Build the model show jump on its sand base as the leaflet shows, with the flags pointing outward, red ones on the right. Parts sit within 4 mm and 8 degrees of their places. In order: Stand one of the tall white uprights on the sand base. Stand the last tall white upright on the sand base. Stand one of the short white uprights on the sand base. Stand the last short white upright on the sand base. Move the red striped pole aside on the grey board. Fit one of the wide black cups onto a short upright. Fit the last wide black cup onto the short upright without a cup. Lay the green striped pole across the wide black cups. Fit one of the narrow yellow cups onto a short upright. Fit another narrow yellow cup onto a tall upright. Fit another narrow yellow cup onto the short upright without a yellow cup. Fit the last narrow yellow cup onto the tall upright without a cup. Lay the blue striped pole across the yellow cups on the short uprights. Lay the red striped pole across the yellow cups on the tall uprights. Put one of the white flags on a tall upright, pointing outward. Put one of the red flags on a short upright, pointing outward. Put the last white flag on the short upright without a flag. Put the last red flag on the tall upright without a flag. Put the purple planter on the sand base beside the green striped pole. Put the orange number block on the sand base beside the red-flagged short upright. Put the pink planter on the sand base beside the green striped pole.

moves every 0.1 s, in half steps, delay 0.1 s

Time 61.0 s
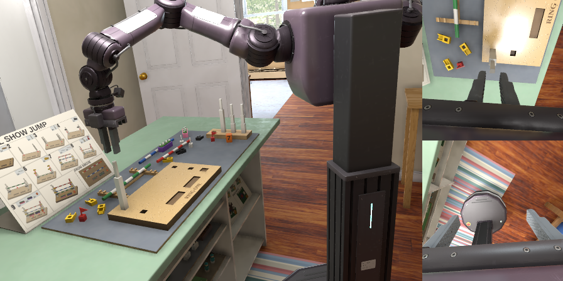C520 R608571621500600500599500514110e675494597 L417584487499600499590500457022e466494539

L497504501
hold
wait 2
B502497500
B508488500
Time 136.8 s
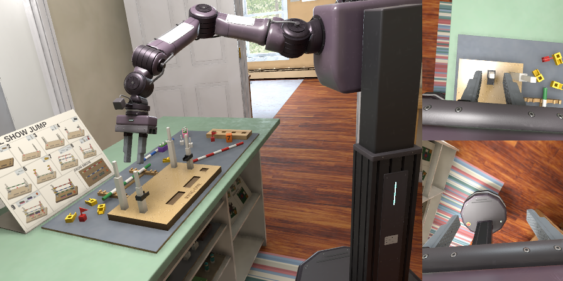C520 R637571647500600500599500514110e704494623 L433591479483591463410500543035e489506561

B499501500
B495505500
B488514500
B479525500
B471534500
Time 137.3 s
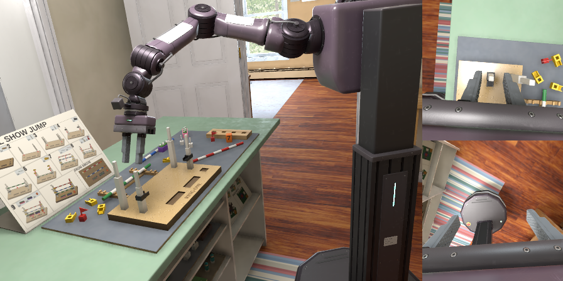C520 R635571644500600500599501514110e699494618 L430590475482591463410500543035e484506554

B465541501
B462545501
B461546500
B461545500
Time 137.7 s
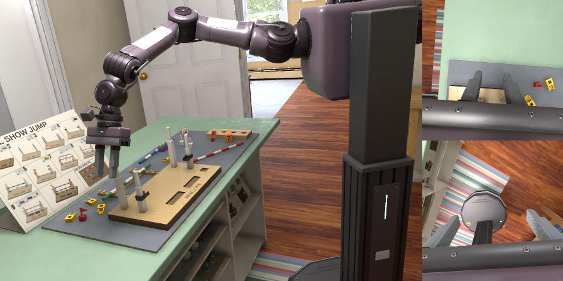C520 R617571625500600500599500514110e682494599 L413592456483591463410500543035e468506535

L500500504 B464542500
B469537501
B475529501
B483520500
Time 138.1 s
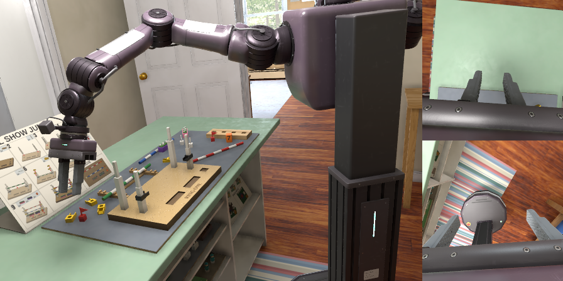C520 R602571607500600500599500514110e668494583 L398592438483591463409500542035e453506519

B492510500
hold
hold
hold
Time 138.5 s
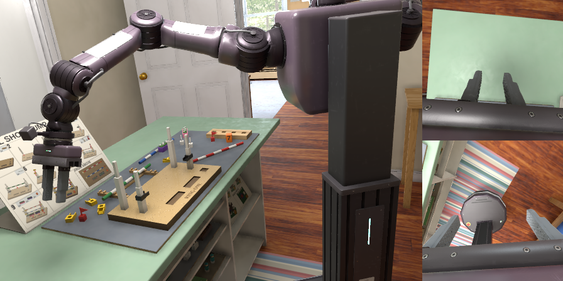C520 R599571604500600500599500514110e666494580 L395591435483591463409500542035e451506517

hold
hold
hold
hold
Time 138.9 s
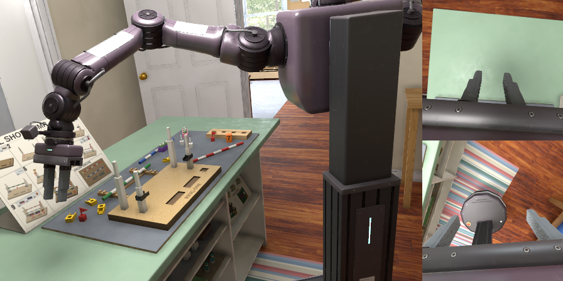C520 R599571604500600500599500515110e666494580 L395591434483591463409500542035e451506517

hold
hold
L497486505
L499472520503500499493
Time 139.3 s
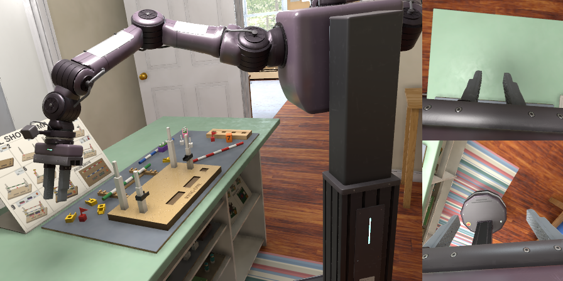C520 R599571604500600500599500514110e666494580 L395591435483591463409500542035e451506517

L505482559506500497500
L512506599510500494500
L513524617512500495500
L514534620513500493500
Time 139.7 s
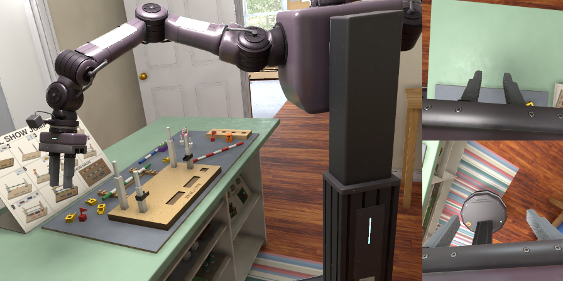C520 R599571604500600500599500514110e666494580 L397588450485594468410500543032e456500527

L514538620513500493500
L514540620513500493500
L515538623513500493500
L515538623513500493500
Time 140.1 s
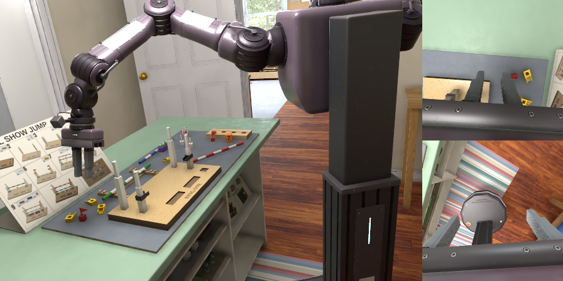C520 R599571604500600500599500515110e666494580 L400596476489597478410500543028e461497536

L514538620513500493500
L514538620513498493500
L513538622514500494500
L513538622514500494500
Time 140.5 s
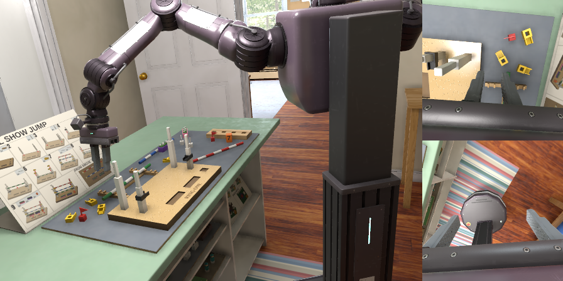C520 R599571604500600500599500514110e666494580 L404603503494599487409500542028e466495542

L514536620513500493500
L515538618513500493500
L512546606512500495500
L508554583509500496500
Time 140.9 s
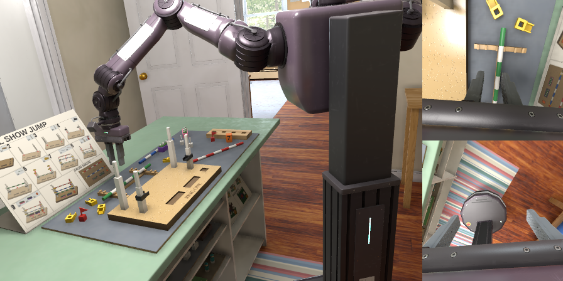C520 R599571604500600500599500515110e666494580 L407610526498600496409500542028e467495544

L504554549
L498548517503500499500
L497532501
L497516501
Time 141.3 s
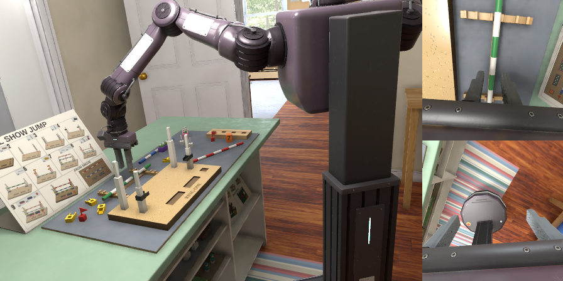C520 R599571604500600500599500515110e666494580 L409621538500600500409500542028e464501545

L499506502
hold
hold
hold
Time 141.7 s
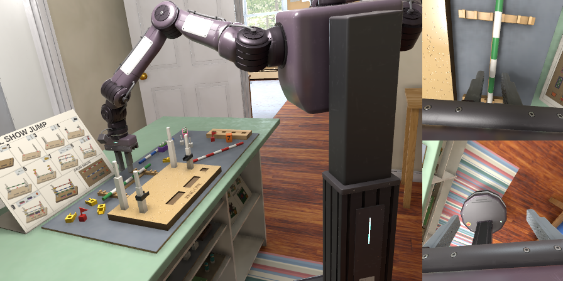C520 R599571604500600500599500514110e666494580 L409622537500600500409500542028e464502545

L497520501
L496534500
L495544502
L496546503
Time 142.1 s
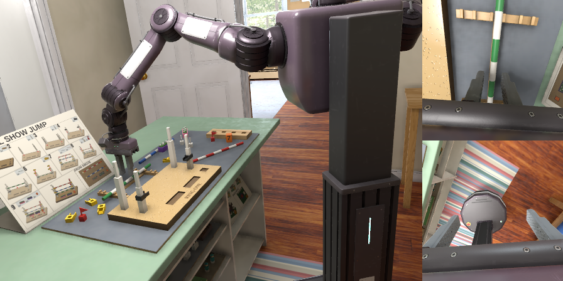C520 R599571604500600500599500514110e666494580 L408627537500600500409500542028e462506544

L497536501
L497522501
L499512502
hold
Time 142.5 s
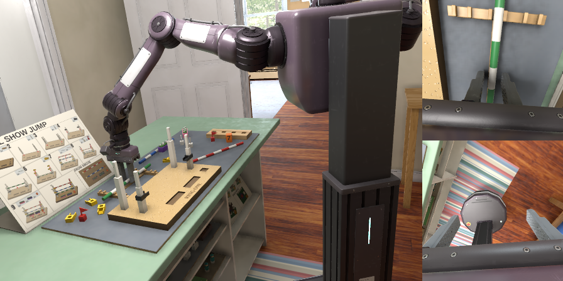C520 R599571604500600500599500514110e666494580 L408632537500600500409500542028e461509544

hold
L496506503500500500479
hold
hold
hold
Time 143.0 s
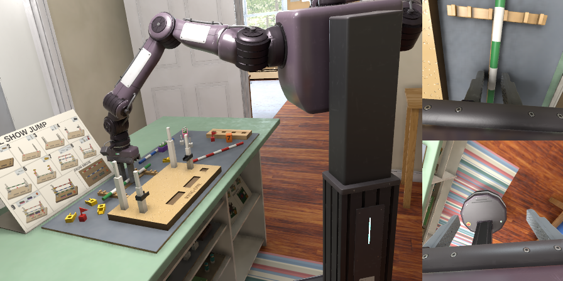C520 R599571604500600500599500514110e666494580 L408633537500600500409500542028e461509544

hold
hold
hold
hold
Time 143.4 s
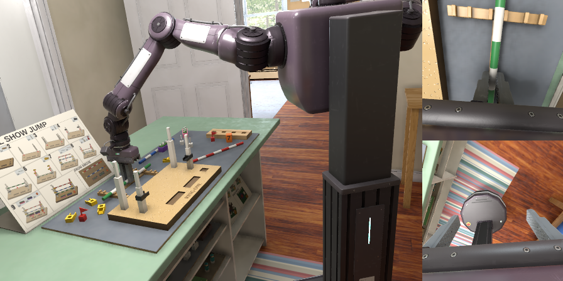C520 R599571604500600500599500514110e666494580 L408633537500600500409500542011e461509544

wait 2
L497484501
L497460501
L500430500
L505406498
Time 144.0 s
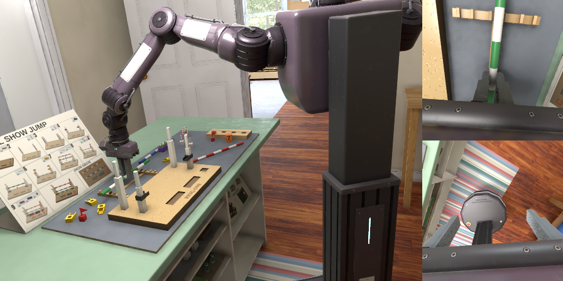C520 R599571604500600500599500514110e666494580 L408623537499600500409499542011e464503544

L513392493499500497500
L523388487
L537394477
L552406466
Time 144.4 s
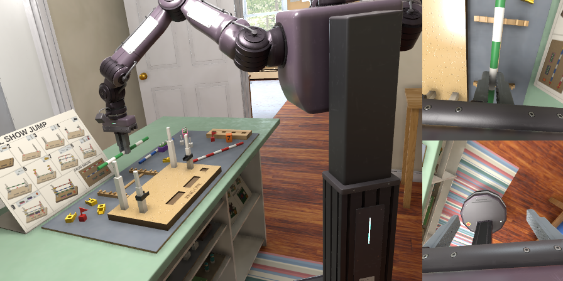C520 R599571604500600500599500514110e666494580 L414598534500600500409500542011e475485545

L571428456
L586450448
L594472441
L598488438
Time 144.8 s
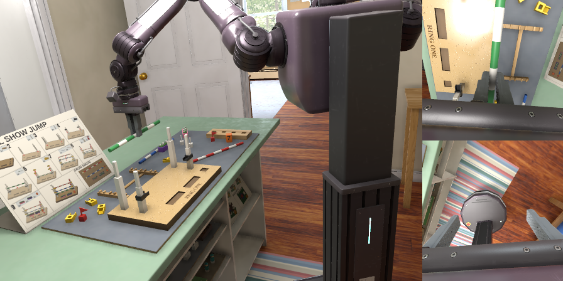C520 R599571604500600500599500514110e666494580 L429586524500600500409499542011e486476547

L590506445
L575522456
L543538473
L512544490
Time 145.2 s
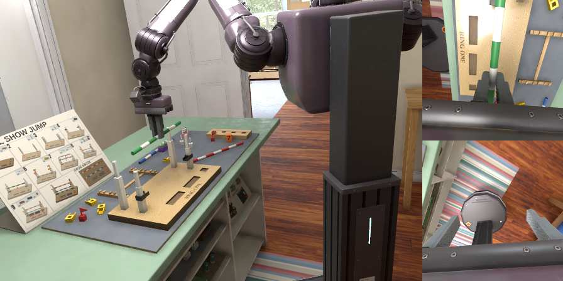C520 R599571604500600500599500514110e666494580 L449589513500600501409500542011e494474550

L497534501
L496518503
L497508501
hold
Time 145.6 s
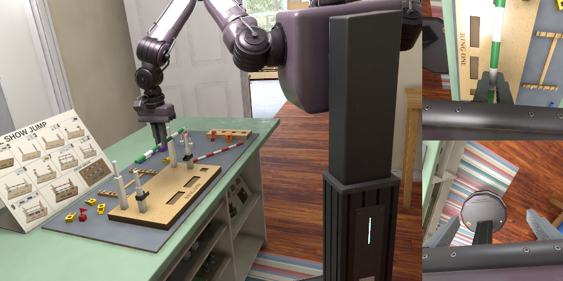C520 R599571604500600500599500514110e666494580 L448593513501600500409501542011e491476551

L497504501
hold
hold
hold
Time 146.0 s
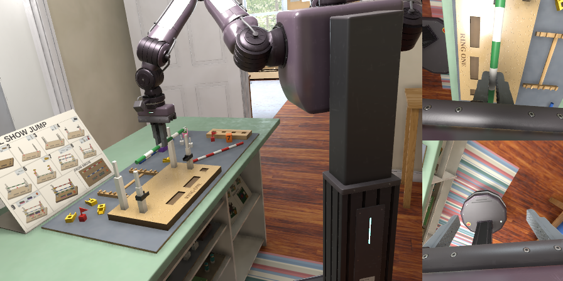C520 R599571604500600500599500514110e666494580 L448593512501600500409500542011e491476551

L498516504
L498528504
L497542501
L497550501
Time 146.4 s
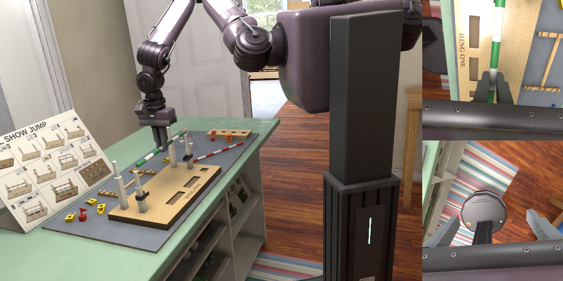C520 R599571604500600500599500514110e666494580 L448598513501600500409501542011e487479551

L497554501
L496556503
L498556504
L499552502
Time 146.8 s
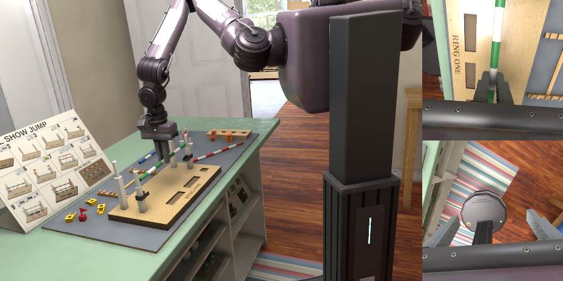C520 R599571604500600500599500514110e666494580 L448608513501600500409501542011e482484551

L499542502
L499532502
L497524501
L497518501
